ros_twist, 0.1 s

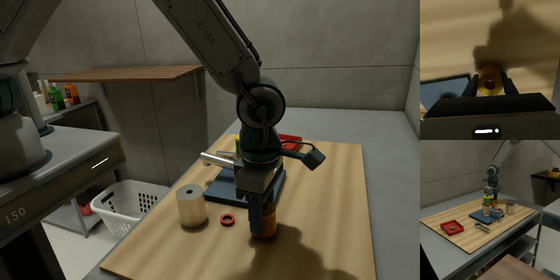R 564 141 48, 0 0 -100, -7 -100 0, 49. Base. Camera 681 -249 392, -43 81 -40, 90 43 -10

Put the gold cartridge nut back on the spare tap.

twist: {linear: {x: -0.004, y: 0.002, z: 0.174}, angular: {x: -0.01, y: 0.00, z: 0.09}}
gripper: {position: 0.039}
cmd_vel: {linear: {x: 0.000, y: 0.000}, angular: {z: 0.00}}
